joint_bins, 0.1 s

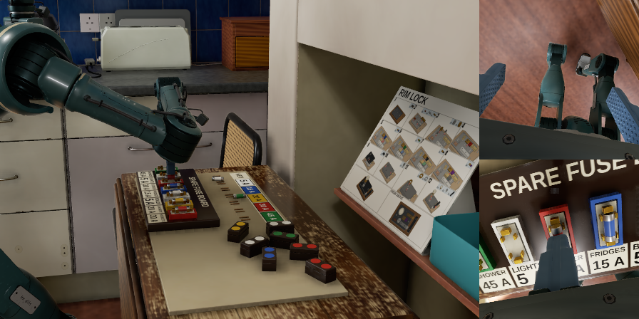R joints 50 44 -54 105 64 -102 90, 443 -220 824, 0 0 -100, -66 -76 0, 0. L joints 121 50 -89 126 -59 98 -102, 311 167 1076, 0 0 -100, 0 -100 0, 110. Torso joints 347. Base. Camera -701 -1288 1294, 77 57 -27, 60 -80 1

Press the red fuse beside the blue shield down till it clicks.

128 128 128 128 128 128 128 1 128 128 128 128 128 128 128 255 128 128 128 128
